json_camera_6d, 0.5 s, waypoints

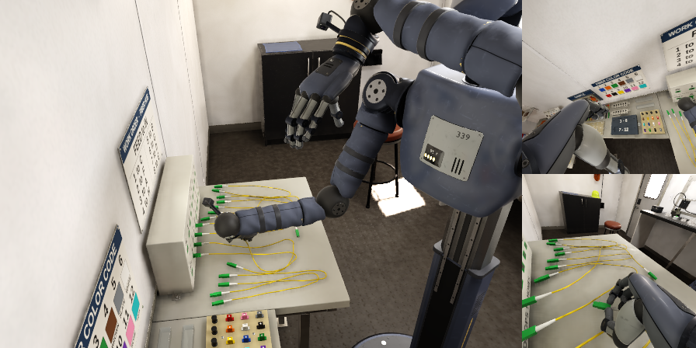R -85 209 1275, -28 62 74, 69 -41 60, 0, tips 17 36 106, 19 56 109, 6 45 63, -10 42 56, -22 41 51. L 102 -84 723, 5 85 53, 84 -32 44, 96, tips 15 12 123, 21 -106 124, 4 -106 125, -13 -107 122, -28 -104 102. Base. Camera 1787, -5 -85 -53
{"right": {"position": [-0.085, 0.209, 1.275], "rotation": [-0.673, -0.672, 0.309, 0.686, -0.411, 0.600], "gripper": 0.000, "thumb": [0.017, 0.036, 0.106], "index": [0.019, 0.056, 0.109], "middle": [0.006, 0.045, 0.063], "ring": [-0.010, 0.042, 0.056], "little": [-0.022, 0.041, 0.051]}, "left": {"position": [0.102, -0.084, 0.723], "rotation": [-0.541, -0.424, 0.726, 0.839, -0.321, 0.438], "gripper": 0.096, "thumb": [0.015, 0.012, 0.123], "index": [0.021, -0.106, 0.124], "middle": [0.004, -0.106, 0.125], "ring": [-0.013, -0.107, 0.122], "little": [-0.028, -0.104, 0.102]}, "base": [0.000, 0.000, 0.000]}

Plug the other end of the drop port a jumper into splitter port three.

{"right": {"position": [-0.110, 0.142, 1.245], "rotation": [-0.874, -0.486, 0.016, 0.314, -0.539, 0.782], "gripper": 0.000, "thumb": [0.019, 0.055, 0.095], "index": [0.022, 0.038, 0.095], "middle": [0.006, 0.045, 0.062], "ring": [-0.010, 0.043, 0.055], "little": [-0.021, 0.041, 0.051]}, "left": {"position": [0.103, -0.084, 0.723], "rotation": [-0.541, -0.424, 0.726, 0.839, -0.321, 0.439], "gripper": 0.096, "thumb": [0.015, 0.012, 0.123], "index": [0.021, -0.106, 0.124], "middle": [0.004, -0.106, 0.125], "ring": [-0.013, -0.107, 0.122], "little": [-0.028, -0.104, 0.102]}, "base": [0.000, 0.000, 0.000]}
